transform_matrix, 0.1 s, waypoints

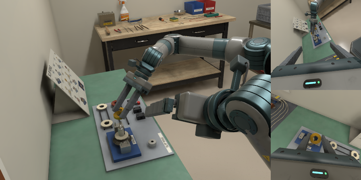R 647 -368 148, 68 12 -72, 18 -98 0, 51. L 615 22 348, 2 -82 -57, -88 25 -40, 128. Base. Camera 863 439 685, -30 -83 -47, -92 38 -8
right matrix: 0.712 0.175 0.680 0.647 0.126 -0.985 0.122 -0.368 0.690 -0.001 -0.724 0.148; gripper: 0.051
left matrix: -0.468 -0.884 0.020 0.615 -0.507 0.250 -0.825 0.022 0.724 -0.396 -0.565 0.348; gripper: 0.128
base: 0.000 0.000 0.000

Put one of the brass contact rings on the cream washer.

right matrix: 0.693 0.265 0.671 0.659 0.190 -0.964 0.185 -0.334 0.696 -0.001 -0.719 0.144; gripper: 0.041
left matrix: -0.469 -0.883 0.020 0.615 -0.506 0.250 -0.825 0.023 0.724 -0.397 -0.564 0.348
base: 0.000 0.001 0.000
